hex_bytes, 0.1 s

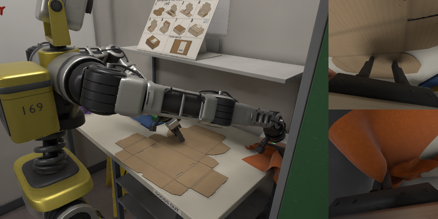R 466 517 773, 48 84 23, -63 15 76, 2. L 70 532 952, 46 87 19, -38 0 93, 50. Base. Camera 550, 0 39 92, 100 0 0

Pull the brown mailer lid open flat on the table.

800800800800800800FBA8328157E68008008008B4800800800
